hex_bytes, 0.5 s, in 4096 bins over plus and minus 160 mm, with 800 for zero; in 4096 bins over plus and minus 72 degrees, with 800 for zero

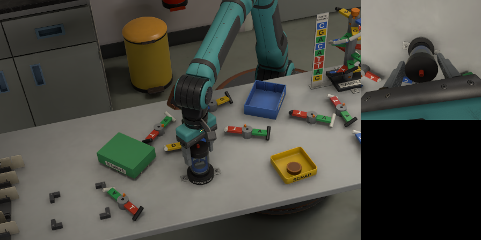R -47 1166 1196, 0 100 0, -76 0 -65, 72. Camera 1253, -6 65 76, 100 9 0

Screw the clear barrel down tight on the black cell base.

82A7F5587805801723008
